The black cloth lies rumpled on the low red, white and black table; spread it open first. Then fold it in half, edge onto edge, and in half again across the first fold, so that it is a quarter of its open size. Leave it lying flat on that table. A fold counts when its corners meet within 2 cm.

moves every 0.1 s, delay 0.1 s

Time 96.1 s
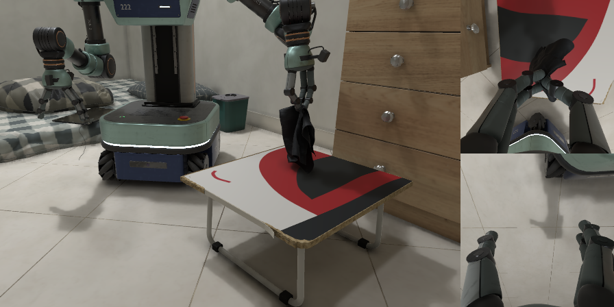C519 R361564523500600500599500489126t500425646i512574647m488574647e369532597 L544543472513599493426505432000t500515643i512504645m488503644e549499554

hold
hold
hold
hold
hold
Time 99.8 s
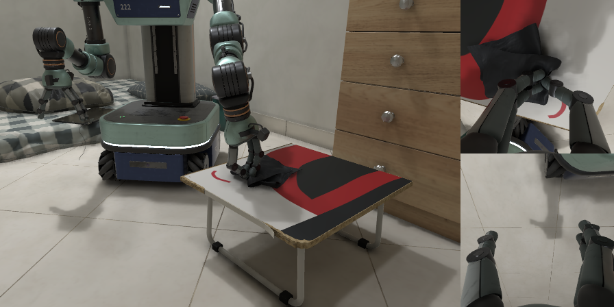C519 R361564523500600500599500489126t500425646i512574647m488574647e369532598 L509580447519597514426524437000t500515643i512504645m488503644e495507516

Lt500506502i500482501m500480502
Lt500508503i500479502m500478503
Lt500509502i500480502m500481502
Lt500504501i500489501m500491501
L500498501i500495501
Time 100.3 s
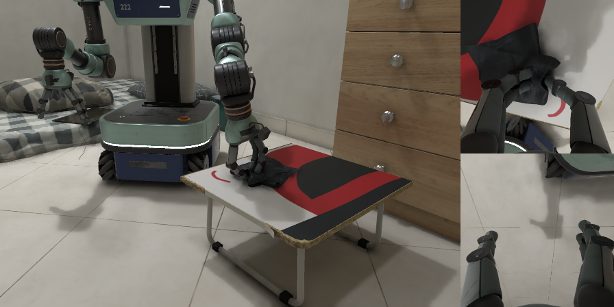C519 R361564523500600500599500489126t500425646i512574647m488574647e369532598 L509580447518597514426523437025t500522645i512480646m488479646e495508517

L501488501498500502500t500507500i500492500m500493500
L501476503496500505500m500493500
L506471511494500505500i500494500
L513474522493500504500
L517477531493500503500
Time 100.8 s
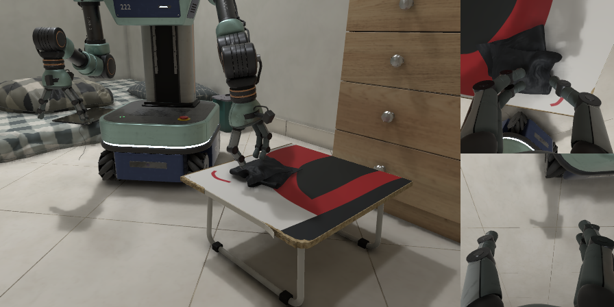C519 R361564523500600500599500489126t500425646i512574647m488574647e369532598 L511569451513599506425514436039t500529645i512473646m488473646e503515527

L521476537492500503500
L522475539492500502500
L522475539492500502500
L516480531494500502500
L508489516
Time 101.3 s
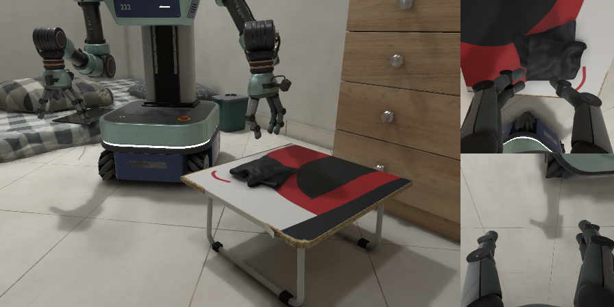C519 R361564523500600500599500489126t500425646i512574647m488574647e369532598 L522558470509599492424501435040t500529645i512472646m488472646e528517551

L502497503500500501500
L500499500
hold
hold
hold
L505506506495501505500
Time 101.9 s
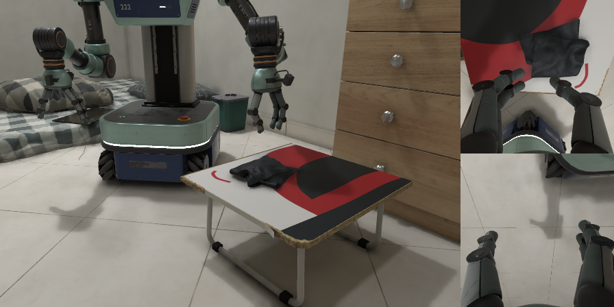C519 R361564523500600500599500489126t500425646i512574647m488574647e369532597 L522557471508599492424501435040t500529645i512472646m488472646e530516552

L510512513490501509500
L513515517488501511500
L511514516488501512500
L511514515488501512500
L511514516488501513500
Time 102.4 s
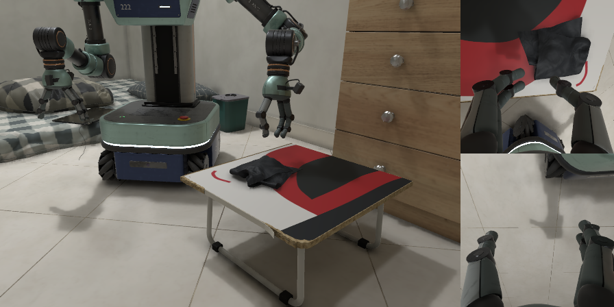C519 R361564523500600500599500489126t500425646i512574647m488574647e369532598 L528565478489596473425474439040t500529645i512472646m488472646e552498570

L511515516488501513500
L511514515488501512500
L510513513488501511500
L509510511490500509500
L507507508493500506500
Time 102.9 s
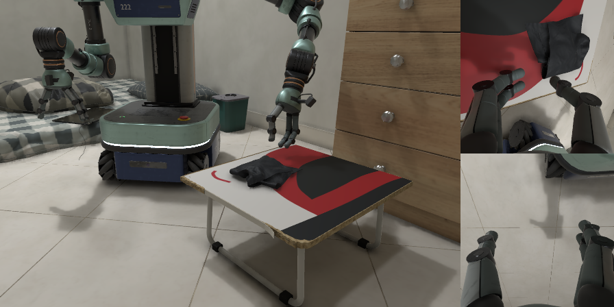C519 R361564523500600500599500489126t500425646i512574647m488574647e369532597 L532572485470584455432448448040t500529645i512472646m488472646e562478575

L504504505495500504500
hold
hold
hold
hold
L501500489503501502500t500496500i500504500m500504500
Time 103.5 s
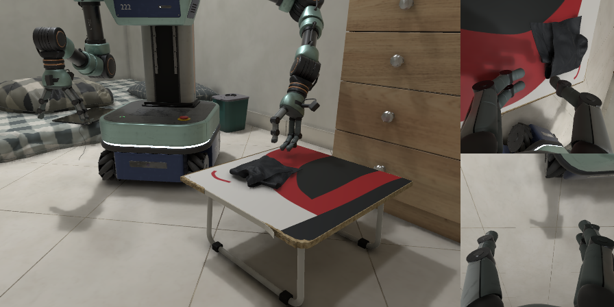C519 R361564523500600500599500489126t500425646i512574647m488574647e369532597 L534573486467581452434444450040t500529645i512472646m488472646e563478577

L501501479505502505500i500502500m500503500
L500502475506503507500t500488497i500509498m500509498
L498502477506503507500t500497500i500502500m500502500
L494503479504502505500t500490497i500508498m500508498
L490503482502501502500t500503501i500499501m500499501
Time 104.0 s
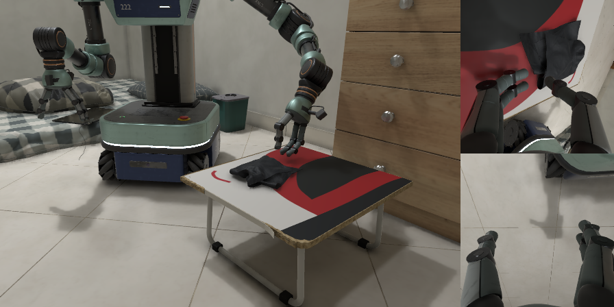C519 R361564523500600500599500489126t500425646i512574647m488574647e369532597 L533575475457581461438442447025t500521644i512478646m488479646e552499571

L489503486
L488503489501500500500
L489502491t500503501
L490501492
L490500492
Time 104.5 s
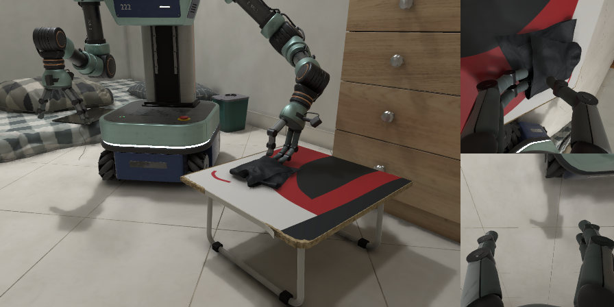C519 R361564523500600500599500489126t500425646i512574647m488574647e369532597 L527577468456582462438442447029t500524645i512477646m488478646e545507566

L491500493
L494499496
L498499499
hold
hold
L499500499504500495500
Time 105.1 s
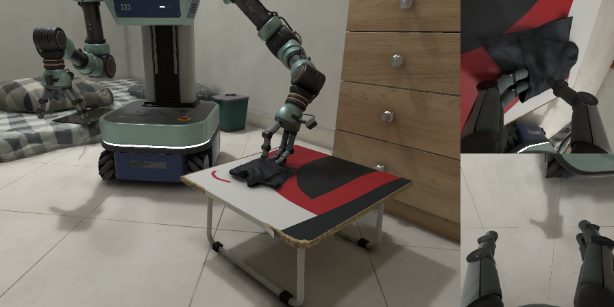C519 R361564523500600500599500489126t500425646i512574647m488574647e369532597 L524578466456582462438442447029t500524645i512477646m488478646e543509565

L498501498509500489500
L497500497511500487500
L498500498511500486500
L498501498511500486500
L497501497510500487500
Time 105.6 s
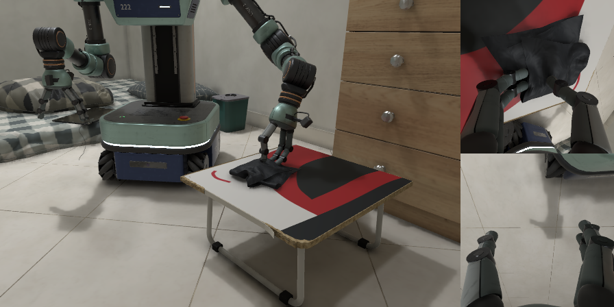C519 R361564523500600500599500489126t500425646i512574647m488574647e369532597 L524579466474594477429465439029t500524645i512477646m488478646e534514557

L498500498506500492500
hold
hold
hold
Lt500495500i500505500m500505500
hold
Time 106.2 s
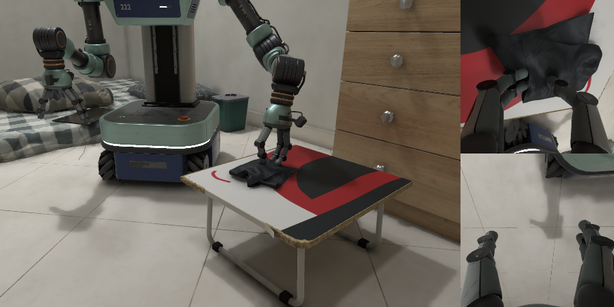C519 R361564523500600500599500489126t500425646i512574647m488574647e369532598 L523579465483597484426476437029t500524645i512477646m488478646e531516554

Lt500495500m500505500
Lt500495500i500505500m500505500
Lt500495500i500505500m500505500
Lt500495500i500505500m500505500
Lt500495500i500505500m500505500
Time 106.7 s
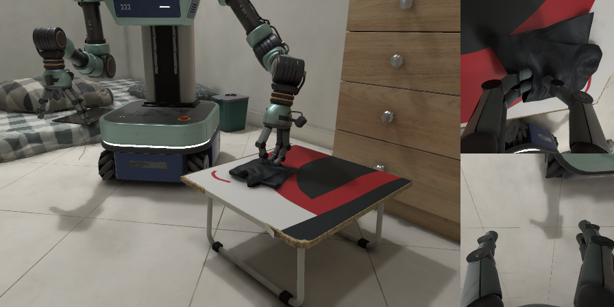C519 R361564523500600500599500489126t500425646i512574647m488574647e369532598 L523579465483597484426476437014t500516645i512485647m488485647e531516554

Lt500495500i500505500m500505500
Lt500495500i500505500m500505500
Lt500495500i500505500m500505500
Lt500495500i500505500m500505500
Lt500495500i500505500m500505500
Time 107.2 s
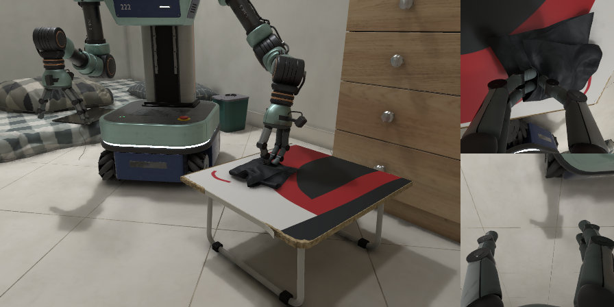C519 R361564523500600500599500489126t500425646i512574647m488574647e369532597 L523579465483597484426476437000t500509645i512492647m488492647e531516554

Lt500495500i500505500m500506500
Lt500494500i500506500m500507500
Lt500497499i500502499m500504499
Lt500486493i500510495m500512494
Lt500477487i500518491m500520490
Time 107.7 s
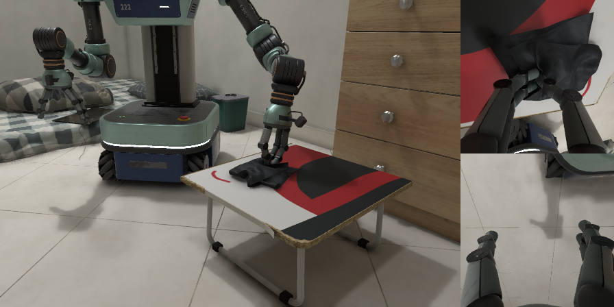C519 R361564523500600500599500489126t500425646i512574647m488574647e369532597 L523579465483597484426476437000t500507647i512495647m488494648e531516554

Lt500471482i500522488m500525486
Lm500524487
Li500520489
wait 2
L498487499
L496474497
L494467493
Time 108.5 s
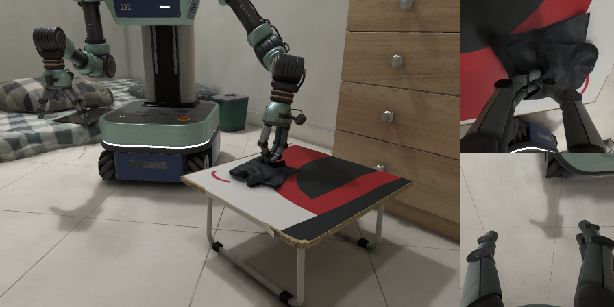C519 R361564523500600500599500489126t500425646i512574647m488574647e369532597 L523574464483597484426476437000t500506646i512498646m488494648e532515553

L491469491501500500500
L487469488
L483470485
L480472482500500499500
L478476480500500497500
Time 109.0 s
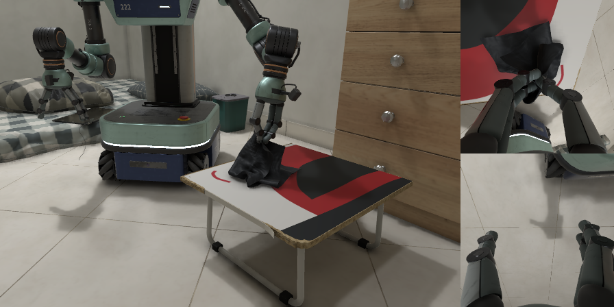C519 R361564523500600500599500489126t500425646i512574647m488574647e369532597 L516559458483597485426477437000t500506646i512498646m488494648e528514545

L474478478499500496500
L475483479499500496500
L484489486
hold
hold
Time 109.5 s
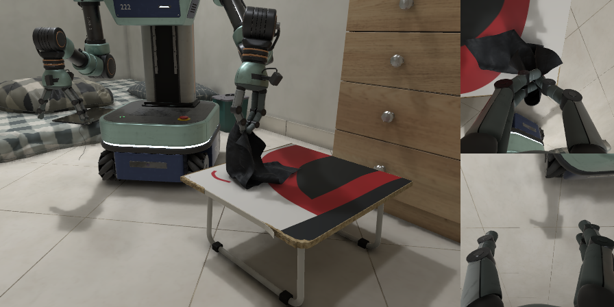C519 R361564523500600500599500489126t500425646i512574647m488574647e369532598 L506552449488598484425480437000t500506646i512498646m488494648e516516535

hold
hold
hold
hold
hold
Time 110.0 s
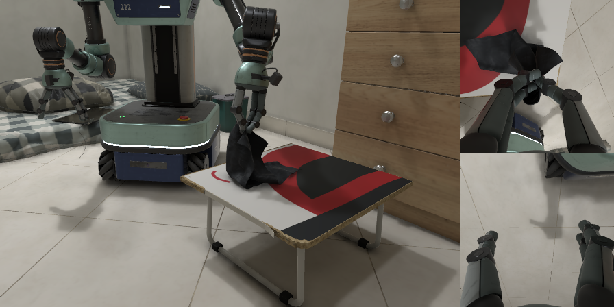C519 R361564523500600500599500489126t500425646i512574647m488574647e369532598 L506552449488598484425480437000t500506646i512498646m488494648e517516535

hold
hold
hold
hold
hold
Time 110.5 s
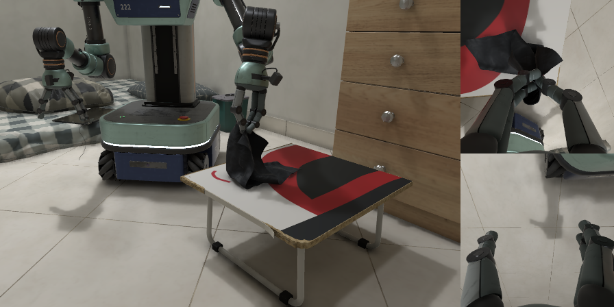C519 R361564523500600500599500489126t500425646i512574647m488574647e369532598 L506552449488598484425480437000t500506646i512498646m488494648e517516535

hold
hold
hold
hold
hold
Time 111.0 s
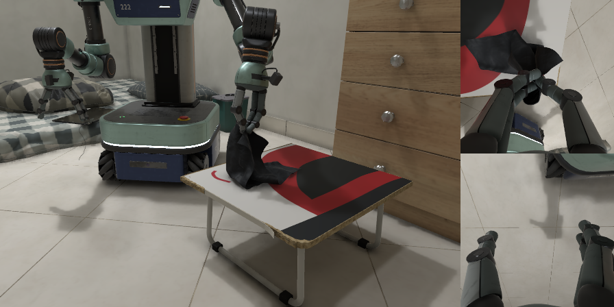C519 R361564523500600500599500489126t500425646i512574647m488574647e369532598 L506552449488598484425480437000t500506646i512498646m488494648e517516535

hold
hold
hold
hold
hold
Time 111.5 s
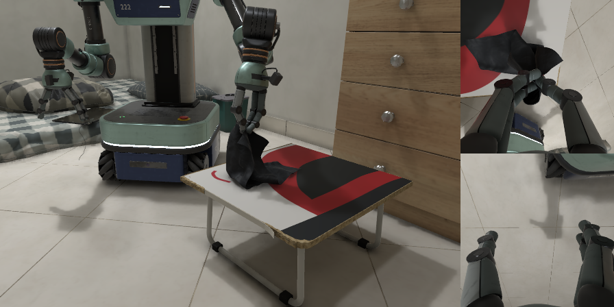C519 R361564523500600500599500489126t500425646i512574647m488574647e369532598 L506552449488598484425480437000t500506646i512498646m488494648e517516535

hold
L508484505498499500500
L517468509496499500500
L522460512495500499500
L520463512495500499500
L519464511495500500500
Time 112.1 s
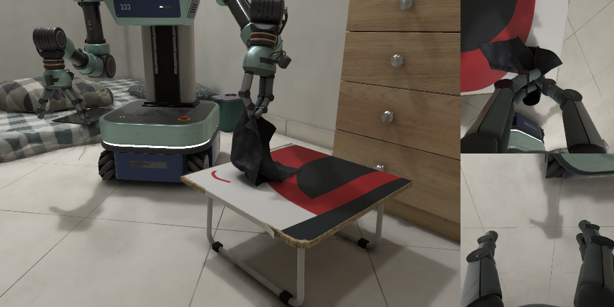C519 R361564523500600500599500489126t500425646i512574647m488574647e369532598 L512542452489597479425478437000t500506646i512498646m488494648e526512539

L519465510495499500500
L519467510496499499500
L518469510497500498500
L518470509498500498500
L517470508498500498500
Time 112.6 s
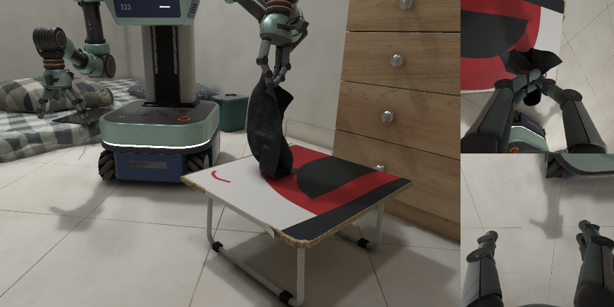C519 R361564523500600500599500489126t500425646i512574647m488574647e369532598 L523523458491595471425474439000t500506646i512498646m488494648e548496546

L515473507497500498500
L512477506498499498500
L510479505498499498500
L507482503
L504488502499500499500
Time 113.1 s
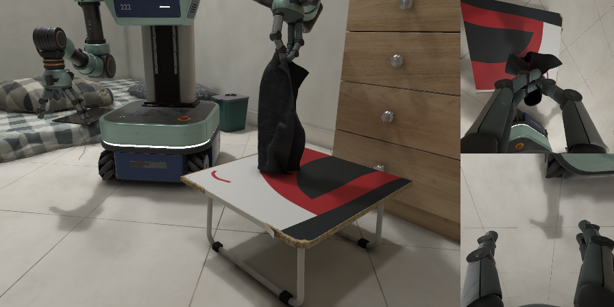C519 R361564523500600500599500489126t500425646i512574647m488574647e369532597 L530511460495594467425475439000t500506646i512498646m488494648e557482551

hold
hold
hold
hold
hold
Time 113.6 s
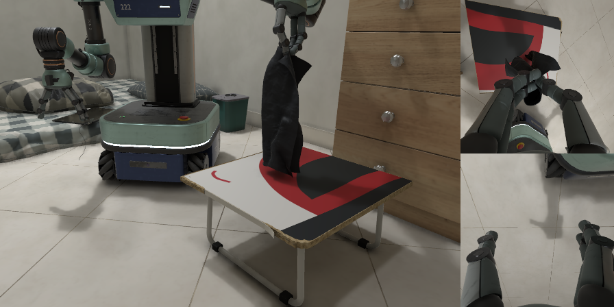C519 R361564523500600500599500489126t500425646i512574647m488574647e369532597 L531509461495594467425475439000t500506646i512498646m488494648e558481551

hold
hold
hold
hold
hold
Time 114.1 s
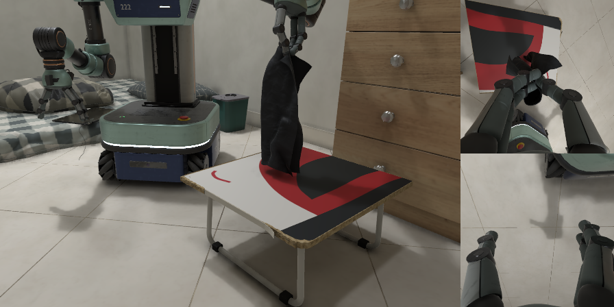C519 R361564523500600500599500489126t500425646i512574647m488574647e369532597 L531509461495594467425475439000t500506646i512498646m488494648e558481551

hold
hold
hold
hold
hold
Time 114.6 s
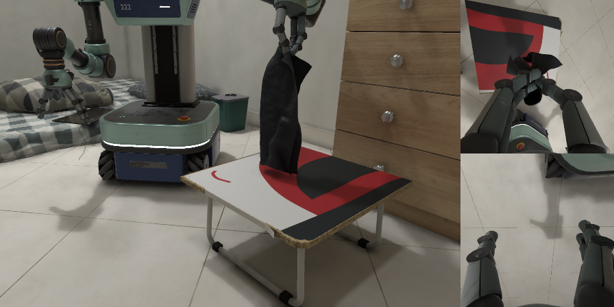C519 R361564523500600500599500489126t500425646i512574647m488574647e369532597 L531509461495594467425475439000t500506646i512498646m488494648e558481551

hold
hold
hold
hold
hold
